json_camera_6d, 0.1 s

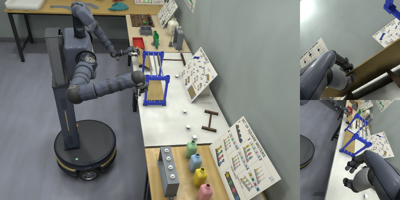R -70 -23 1416, -8 77 63, 18 -62 77, 19, tips 15 30 124, 24 64 125, 6 64 126, -10 40 66, -21 39 60. L -107 -417 2297, 83 34 43, -54 69 49, 0, tips 15 -41 122, 23 -55 124, 6 -55 124, -10 -41 57, -21 -40 52. Base. Camera 1222, 8 -77 -63
{"right": {"position": [-0.070, -0.023, 1.416], "rotation": [-0.981, -0.169, 0.090, 0.176, -0.615, 0.768], "gripper": 0.019, "thumb": [0.015, 0.030, 0.124], "index": [0.024, 0.064, 0.125], "middle": [0.006, 0.064, 0.126], "ring": [-0.010, 0.040, 0.066], "little": [-0.021, 0.039, 0.060]}, "left": {"position": [-0.107, -0.417, 2.297], "rotation": [0.126, 0.640, -0.758, -0.536, 0.687, 0.491], "gripper": 0.000, "thumb": [0.015, -0.041, 0.122], "index": [0.023, -0.055, 0.124], "middle": [0.006, -0.055, 0.124], "ring": [-0.010, -0.041, 0.057], "little": [-0.021, -0.040, 0.052]}, "base": [0.000, 0.000, 0.000]}

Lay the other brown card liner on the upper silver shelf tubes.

{"right": {"position": [-0.070, -0.023, 1.415], "rotation": [-0.981, -0.169, 0.090, 0.176, -0.616, 0.768], "gripper": 0.020, "thumb": [0.015, 0.029, 0.124], "index": [0.024, 0.063, 0.125], "middle": [0.006, 0.064, 0.126], "ring": [-0.010, 0.040, 0.066], "little": [-0.021, 0.039, 0.060]}, "left": {"position": [-0.105, -0.445, 2.274], "rotation": [0.126, 0.640, -0.758, -0.530, 0.689, 0.494], "gripper": 0.000, "thumb": [0.017, -0.050, 0.118], "index": [0.022, -0.047, 0.121], "middle": [0.006, -0.049, 0.121], "ring": [-0.010, -0.043, 0.056], "little": [-0.021, -0.040, 0.052]}, "base": [0.000, 0.000, 0.000]}
